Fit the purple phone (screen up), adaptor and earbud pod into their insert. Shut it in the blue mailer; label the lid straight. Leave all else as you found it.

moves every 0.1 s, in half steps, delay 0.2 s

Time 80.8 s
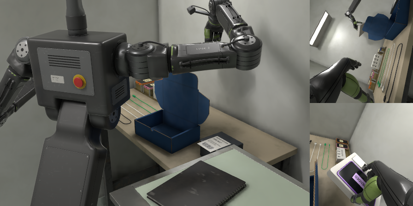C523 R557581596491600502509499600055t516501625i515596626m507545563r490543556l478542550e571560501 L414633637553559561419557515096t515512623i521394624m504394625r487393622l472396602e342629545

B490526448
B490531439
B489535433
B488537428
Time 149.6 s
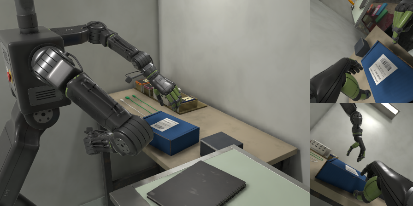C523 R487651543558564550556424534032t515515624i515579626m506543575r490540566l479539560e486604455 L515636579525595518433504574064t515493625i521413626m504414625r488413622l473414609e433566638

R508466475 L474470522e479472520
R510466476 L474470522
R509468478 L476470522
R506476485 L481478516
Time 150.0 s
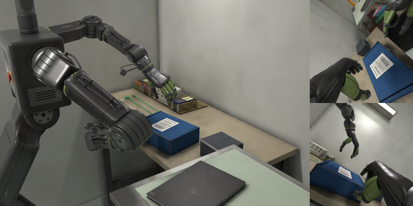C523 R490644538558564550556424534032t515514624i515579626m506543575r490540566l479539560e485597447 L509629584526595518433504574064t515493625i521413626m504414625r488413622l473412609e428560643

L491488507
R498496499
hold
hold
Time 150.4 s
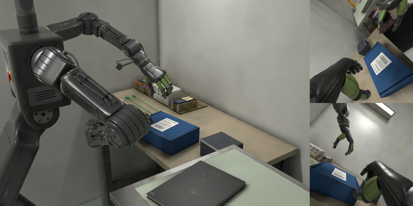C523 R492639533558564550556424534032t515514624i515579626m506543575r490540566l479539560e484591442 L505624587525595518433504574064t515493625i521413626m504414625r488413622l473412609e424558646

hold
hold
hold
hold
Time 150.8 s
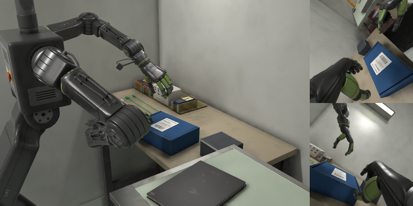C523 R492639533558564550556424533032t515514624i515579626m506543575r490540566l479539560e484591442 L505624587525595518433504574064t515493625i521413626m504414625r488413622l473412609e424558646

hold
hold
hold
hold
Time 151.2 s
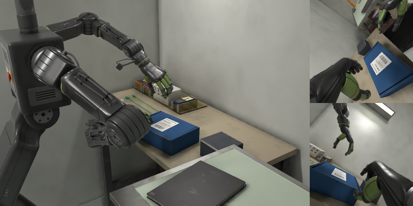C523 R492639533558564550556424533032t515514624i515579626m506543575r490540566l479539560e484591442 L505624587525595518433504574064t515493625i521413626m504414625r488413622l473412609e424558646

done
